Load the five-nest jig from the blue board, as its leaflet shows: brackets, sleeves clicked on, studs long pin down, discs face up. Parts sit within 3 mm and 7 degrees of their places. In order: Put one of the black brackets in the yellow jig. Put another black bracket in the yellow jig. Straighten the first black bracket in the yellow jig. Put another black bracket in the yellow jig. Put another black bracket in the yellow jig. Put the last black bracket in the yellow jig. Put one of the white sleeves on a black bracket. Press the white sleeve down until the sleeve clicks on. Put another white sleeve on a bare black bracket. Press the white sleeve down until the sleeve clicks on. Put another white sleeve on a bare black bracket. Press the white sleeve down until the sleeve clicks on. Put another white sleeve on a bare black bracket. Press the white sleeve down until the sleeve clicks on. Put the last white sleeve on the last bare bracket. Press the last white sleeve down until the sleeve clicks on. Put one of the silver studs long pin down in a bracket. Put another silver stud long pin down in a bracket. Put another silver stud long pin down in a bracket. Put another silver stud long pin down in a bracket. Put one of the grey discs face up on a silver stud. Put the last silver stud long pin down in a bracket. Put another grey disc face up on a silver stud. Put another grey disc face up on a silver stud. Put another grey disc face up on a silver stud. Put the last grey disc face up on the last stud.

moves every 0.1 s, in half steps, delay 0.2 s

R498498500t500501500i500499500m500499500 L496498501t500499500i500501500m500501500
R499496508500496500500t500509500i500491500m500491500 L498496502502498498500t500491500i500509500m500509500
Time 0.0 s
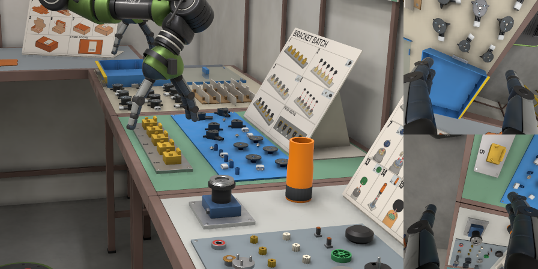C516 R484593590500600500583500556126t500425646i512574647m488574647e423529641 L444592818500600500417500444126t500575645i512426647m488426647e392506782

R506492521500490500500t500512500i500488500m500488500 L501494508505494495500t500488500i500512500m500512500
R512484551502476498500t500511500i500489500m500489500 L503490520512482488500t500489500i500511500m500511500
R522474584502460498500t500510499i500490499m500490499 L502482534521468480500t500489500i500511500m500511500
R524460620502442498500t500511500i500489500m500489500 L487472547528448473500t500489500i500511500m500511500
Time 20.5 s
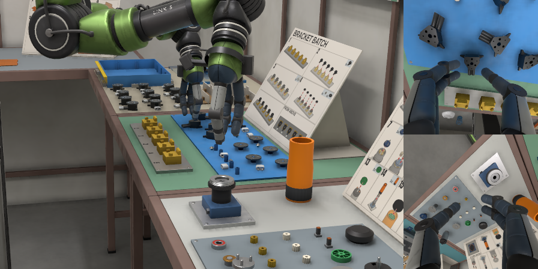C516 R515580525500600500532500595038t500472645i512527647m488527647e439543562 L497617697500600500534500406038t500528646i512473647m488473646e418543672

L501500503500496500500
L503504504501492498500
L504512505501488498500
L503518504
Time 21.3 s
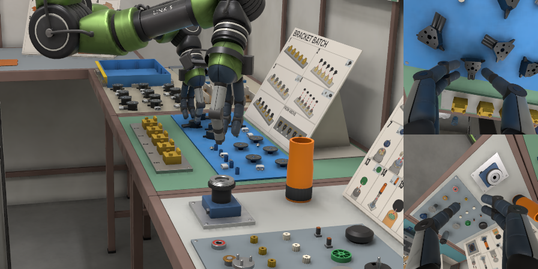C516 R515580525500600500532500595038t500472645i512527647m488527647e439543562 L498620698500600500539500408038t500528646i512473647m488473646e418543673

hold
hold
L498500499
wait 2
Lt500491500i500508500m500508500
Lt500498500i500501500m500501500
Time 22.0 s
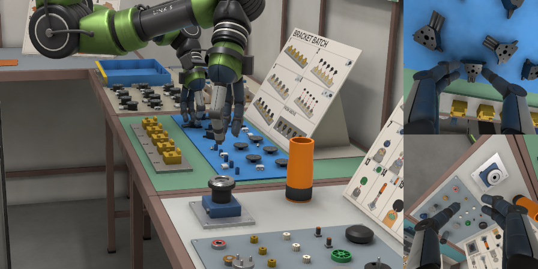C516 R515580525500600500532500595038t500472645i512527647m488527647e439543562 L498622698500600499540499408038t500528646i512473647m488473646e419543673

Lt500494498i500505499m500505499
Lt500499500i500501500m500505500
Lt500500501i500500501m500504500
Lt500502501i500499501m500504501
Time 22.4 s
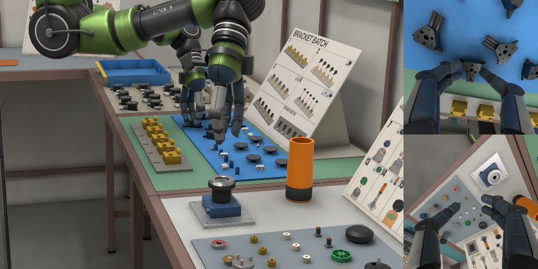C516 R515580525500600500532500595038t500472645i512527647m488527647e439543562 L498622698500600499540499408028t500523645i512477646m488478646e419543673

Lt500498500i500501500m500501500
Lt500492497i500506498m500504498
Lt500496500i500505500m500503500
Lt500501500i500501500m500499500
Lt500497499i500505499m500502500
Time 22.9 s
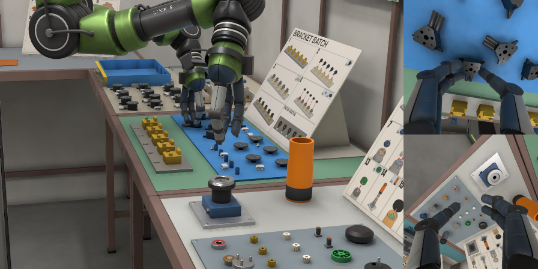C516 R515580525500600500532500595038t500472645i512527647m488527647e439543562 L498622698500600499540499408023t500520645i512478646m488483646e419543673

Lt500491496i500508497m500506498
Lt500487495i500510496m500508497
hold
L500492500t500490497i500511496m500505498
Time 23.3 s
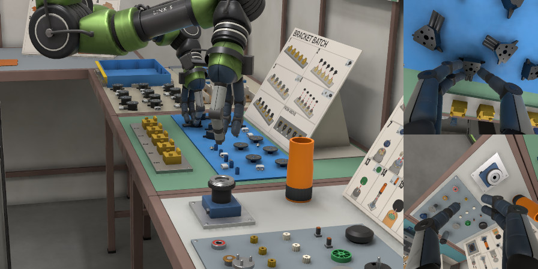C516 R515580525500600500532500595038t500472645i512527647m488527647e439543562 L498622698500600499540499408020t500519644i512478647m488486645e419543673

L498482499
L492462498i500512497
L480442494500502500500
L459432488502506501500
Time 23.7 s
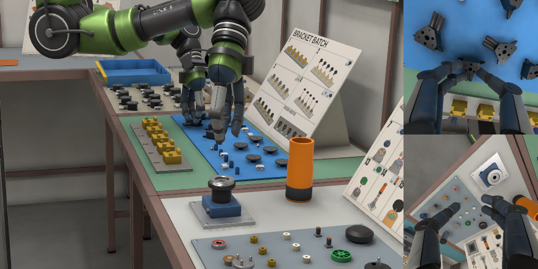C516 R515580525500600500532500595038t500472645i512527647m488527647e439543562 L498620698500600499540499408018t500518644i512478646m488487645e418543673

L430440479502510501500
L402456472502514501500
L379476465500516500500
L377490464500518500500
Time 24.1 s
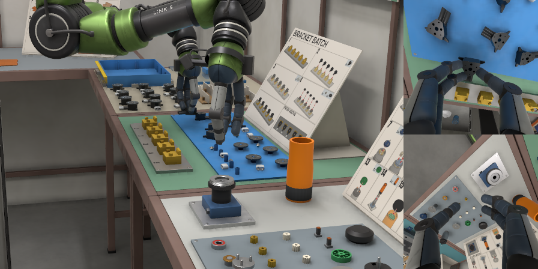C516 R515580525500600500532500595038t500472645i512527647m488527647e439543562 L492611696500600500537500407018t500518644i512478647m488487645e409543667

L391498466500516500500
L418504476500512500500
L447512484
L471514492499504502500
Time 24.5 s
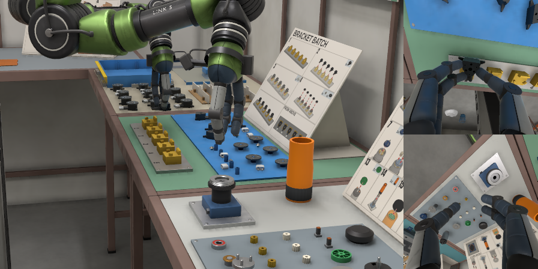C516 R515580525500600500532500595038t500472645i512527647m488527647e439543562 L473609690501600500528500404018t500518644i512478647m488487645e396541658

L487512495
hold
hold
hold
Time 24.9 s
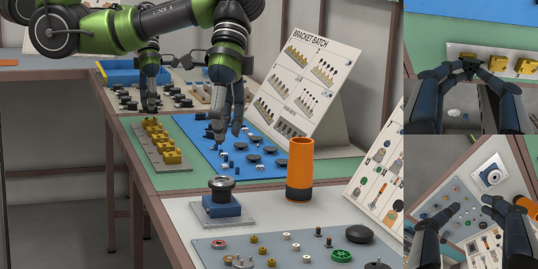C516 R515580525500600500532500595038t500472645i512527647m488527647e439543562 L468611689500600500526500403018t500518644i512478647m488487645e394541656

hold
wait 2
L497486501
L499474502
L512460504
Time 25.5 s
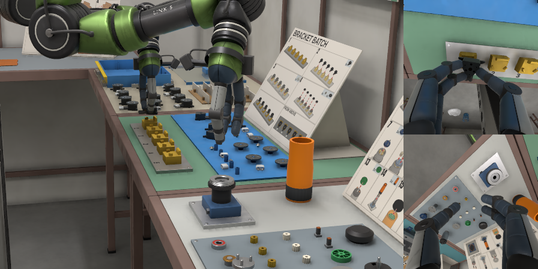C516 R515580525500600500532500595038t500472645i512527647m488527647e439543562 L468610689500600500526500403018t500518644i512478647m488487645e395541657

L529458508500498500500t500492498i500513496m500506498
L562472516500494500500
L590496526500492500500
L614520532500490500500t500493498i500510497m500503499
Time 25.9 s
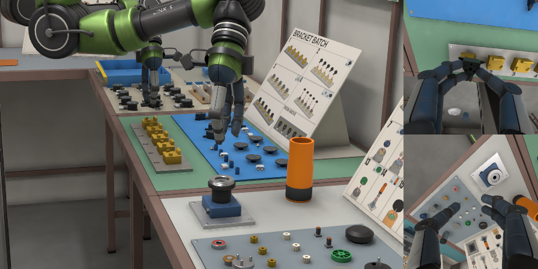C516 R515580525500600500532500595038t500472645i512527647m488527647e439543562 L472605690500600500527500404018t500518644i512479647m488487645e397541659

L624540535500490500500t500494499i500508497m500501500
L608558531t500493498i500510497m500502499
L583568522501494498500t500491497m500503499
L549562514t500490496i500511496m500505498
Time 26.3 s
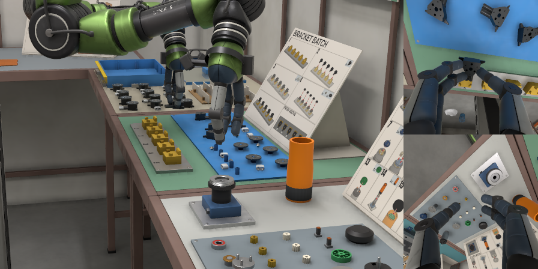C516 R515580525500600500532500595038t500472645i512527647m488527647e439543562 L491610695499600500532500405019t500519645i512479646m488487645e412543669

L523548507
L507528504t500490497i500513496m500506498
hold
L498504499
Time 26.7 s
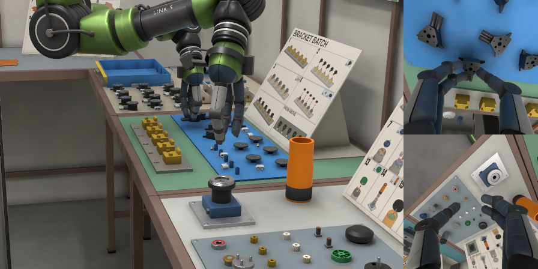C516 R515580525500600500532500595038t500472645i512527647m488527647e439543562 L497619697500600500533500406018t500518644i512478646m488487645e418543672

Lt500492498i500511497m500504499
Lt500494498i500510497m500502499
hold
Lt500493498m500502499
L498502499
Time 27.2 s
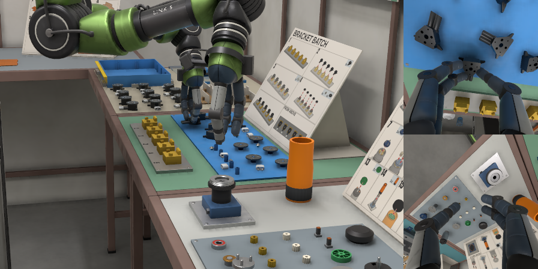C516 R515580525500600500532500595038t500472645i512527647m488527647e439543562 L497619697500600501533500406019t500519645i512479646m488487645e418543672

L498506499
L500510500
L499512502
L499510502498498499500
hold
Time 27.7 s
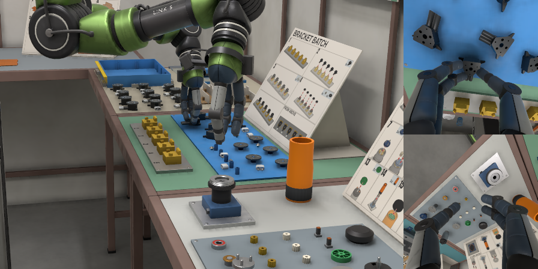C516 R515580525500600500532500595038t500472645i512527647m488527647e439543562 L497620697500600500533500406019t500519645i512479646m488487645e418543673

L498502499
L498500499500500500500
hold
hold
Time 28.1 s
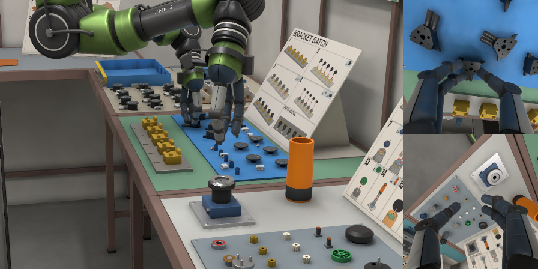C516 R515580525500600500532500595038t500472645i512527647m488527647e439543562 L497622697500600500534500406019t500519645i512479646m488487645e419543673

Lt500494498i500509497
L498496499t500497499i500504499m500501500
Lt500501500i500499500m500499500
L498494499t500502500i500498500m500498500
L498492499t500503500i500497500m500497500
L498484499t500504500i500496500m500496500
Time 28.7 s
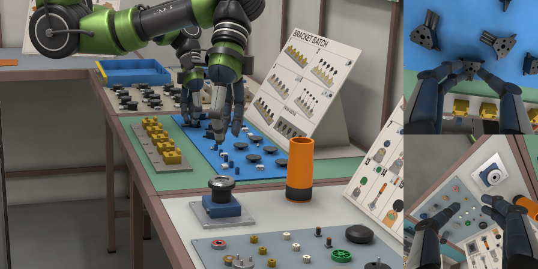C516 R515580525500600500532500595038t500472645i512527647m488527647e439543562 L497621697500600500534500406021t500520645i512477647m488486645e419543673

L497460501t500507500i500494500m500489501
L497438501i500497500m500489501
L499432502
L498448499
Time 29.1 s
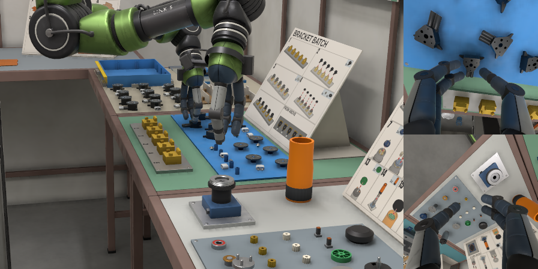C516 R515580525500600500532500595038t500472645i512527647m488527647e439543562 L497616697500600500534500406035t500527645i512472647m488477646e418543672

L498484499500502500500
L498518499m500498500
L498536499
L498536499
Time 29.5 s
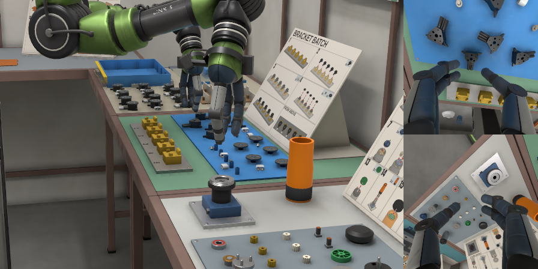C516 R515580525500600500532500595038t500472645i512527647m488527647e439543562 L497612697500600500533500406038t500528645i512472647m488474646e417543672

L498526499500500500500
hold
hold
hold
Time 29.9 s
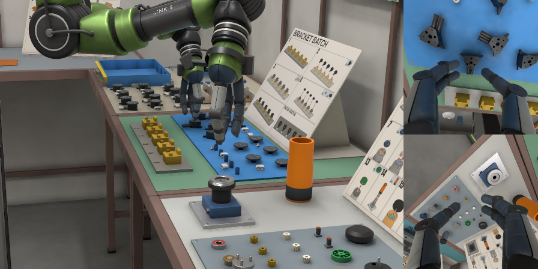C516 R515580525500600500532500595038t500472645i512527647m488527647e439543562 L497616697500600500533500406039t500528645i512472647m488472646e418543672

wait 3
L503502504
L505506507
L506516510
L505522507
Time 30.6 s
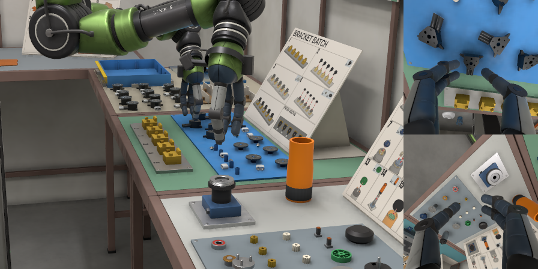C516 R515580525500600500532500595038t500472645i512527647m488527647e439543562 L498617697500600500533500406039t500528645i512472647m488472646e418543673

L502524505
L499518502
hold
L498504499
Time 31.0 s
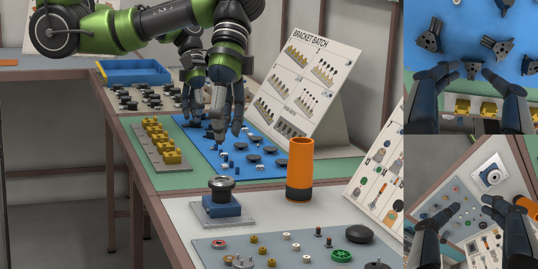C516 R515580525500600500532500595038t500472645i512527647m488527647e439543562 L498621698500600500533500406039t500528645i512472647m488472646e420542674

hold
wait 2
Lt500492500i500508500m500507500
Lt500489500i500512500m500511500
Lt500493500i500507500m500507500
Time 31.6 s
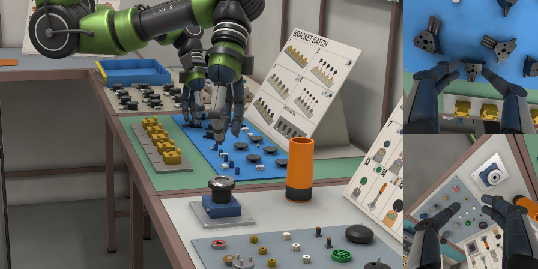C516 R515580525500600500532500595038t500472645i512527647m488527647e439543562 L498621698500600500533500406038t500528645i512472647m488472646e420542674

Lt500497499i500503499m500502500
Lt500493497i500507497m500503499
Lt500489495i500510496m500506497
L499494502t500490496m500506498
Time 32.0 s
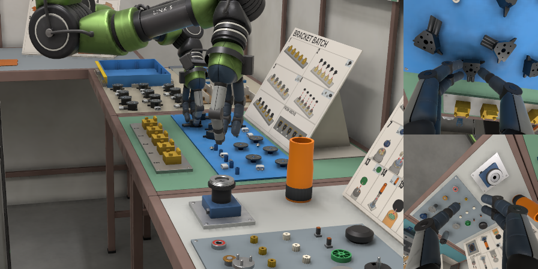C516 R515580525500600500532500595038t500472645i512527647m488527647e439543562 L498621698500600500533500406025t500521645i512478647m488480646e420542674

L499482502t500490497i500513497m500505499
L492462498i500514496
L480440494500502500500t500493499i500513497m500502500
L457432487t500495499i500511497m500500499
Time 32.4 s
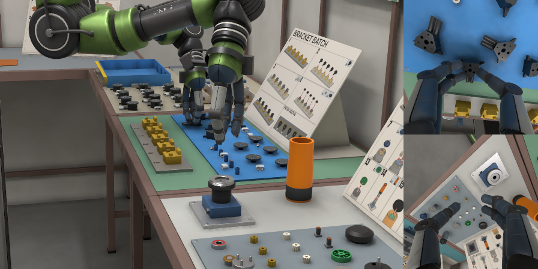C516 R515580525500600500532500595038t500472645i512527647m488527647e439543562 L499620698500600500533500406020t500518644i512477647m488485645e420542673

L430440479500506500500m500499500
L401458469500506500500t500492498i500511497m500501500
L380476463500508500500t500491497i500512496m500502500
L377490464499508502500t500490497i500513496m500503499
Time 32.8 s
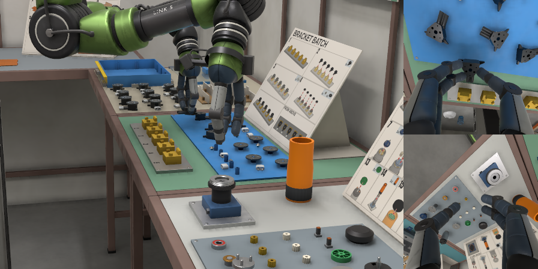C516 R515580525500600500532500595038t500472645i512527647m488527647e439543562 L492610696500600500531500405021t500519645i512478647m488485644e410543668

L390498466499508502500m500503499
L416506475499506502500t500489497i500515496m500504499
L446514483t500491497i500514496m500502499
L471514492t500493498i500512497m500501500
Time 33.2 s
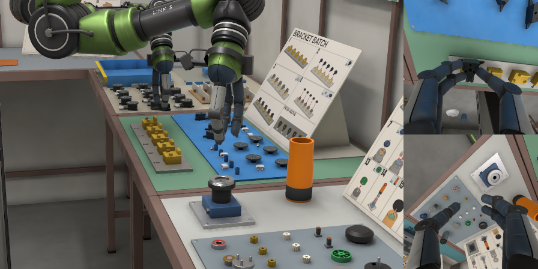C516 R515580525500600500532500595038t500472645i512527647m488527647e439543562 L473609690500600500527500404020t500518645i512478647m488486645e397541659

L487510495502502501500
hold
hold
L497500501500500500500
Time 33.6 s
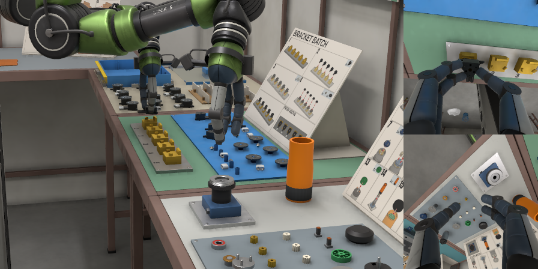C516 R515580525500600500532500595038t500472645i512527647m488527647e439543562 L468611689500600500526500403020t500519645i512478647m488485645e395541657

hold
hold
hold
L500486500
L502474501
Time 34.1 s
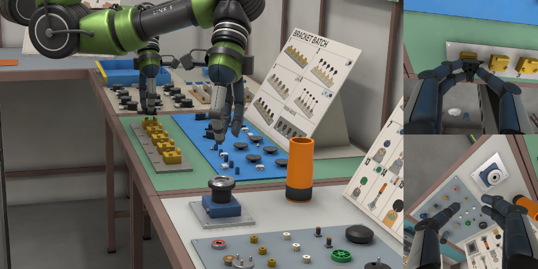C516 R515580525500600500532500595038t500472645i512527647m488527647e439543562 L468611689500600500526500403020t500519645i512478647m488485645e395541657

L512460504
L529458508500498500500
L562472516500494500500
L591496524498492499500
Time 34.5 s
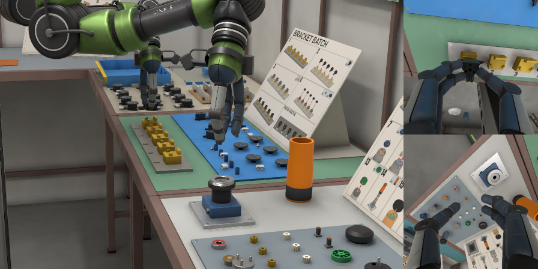C516 R515580525500600500532500595038t500472645i512527647m488527647e439543562 L470606689500600500526500403020t500519645i512478647m488485645e395541657

L614520532498490499500
L622538534499490497500
L608556531i500514495m500503499
L583568522501494498500t500491497i500515495
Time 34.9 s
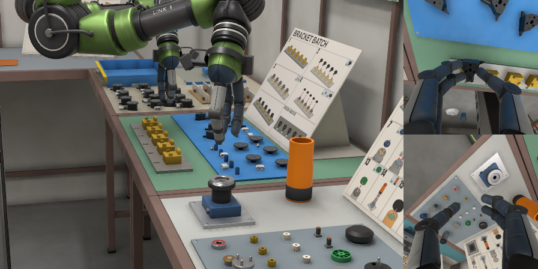C516 R515580525500600500532500595038t500472645i512527647m488527647e439543562 L486607694500600500531500405020t500519645i512478647m488485645e408543666

L549562514t500490497i500516495m500504499
L524548506t500490496i500515495
L508528502
Lt500492497i500514496m500502499
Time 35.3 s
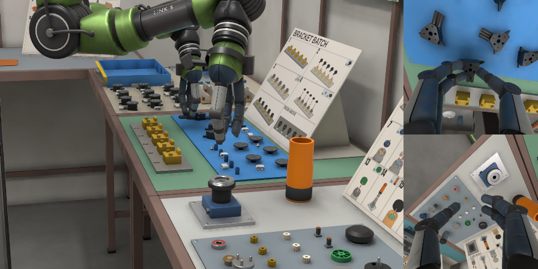C516 R515580525500600500532500595038t500472645i512527647m488527647e439543562 L497617697500600500533500406019t500519645i512478647m488486645e418543672

Lt500494498i500512496m500500499
hold
hold
Lm500501500
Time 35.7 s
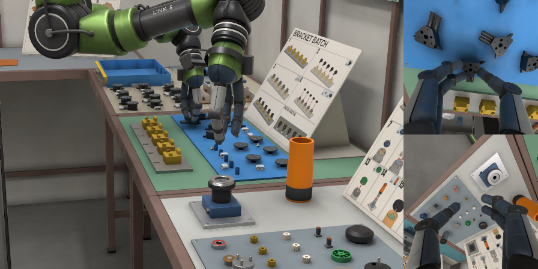C516 R515580525500600500532500595038t500472645i512527647m488527647e439543562 L497619697500600500533500406020t500519645i512478647m488486644e418543672

L497500501
L497504501
L497508501
L498510499500498500500
L498512499
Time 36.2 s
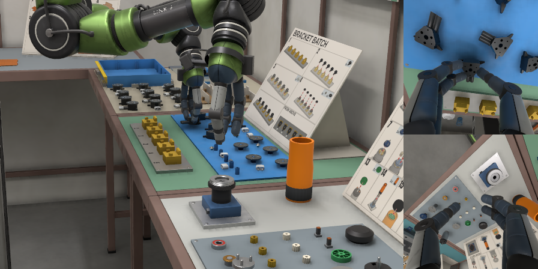C516 R515580525500600500532500595038t500472645i512527647m488527647e439543562 L497620697500600500533500406020t500519645i512478647m488486645e418543673

L498510499
hold
hold
Lt500492498
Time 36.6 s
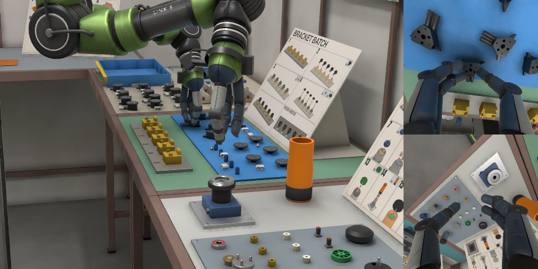C516 R515580525500600500532500595038t500472645i512527647m488527647e439543562 L497621697500600500534500406020t500519645i512478647m488486645e419543673

Li500513496m500502499
Lt500490497i500514496m500503499
Li500513496
Lt500496499i500506499m500501500
